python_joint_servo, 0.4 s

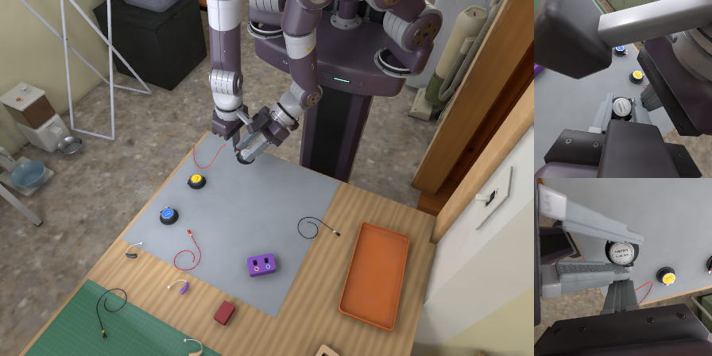R joints -9 32 23 114 -4 11 110, 377 -143 97, 0 -1 -100, 99 -13 0, 3. L joints -44 44 24 122 7 -62 2, 392 -95 111, 64 -46 -62, -58 -81 1, 35. Torso joints 850. Base. Camera 937 256 845, -53 -28 -80, -46 89 -1
right.servo_j([-0.155, 0.555, 0.395, 1.998, -0.072, 0.192, 1.926])
right.gripper.move(0.003)
left.servo_j([-0.762, 0.773, 0.414, 2.124, 0.119, -1.076, 0.034])
left.gripper.move(0.035)
torso.move(0.850)
base.move(0.000, 0.000, 0.000)

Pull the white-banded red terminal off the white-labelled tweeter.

right.servo_j([-0.144, 0.537, 0.425, 1.989, -0.245, 0.203, 2.085])
right.gripper.move(0.000)
left.servo_j([-0.759, 0.768, 0.415, 2.132, 0.125, -1.073, 0.025])
left.gripper.move(0.025)
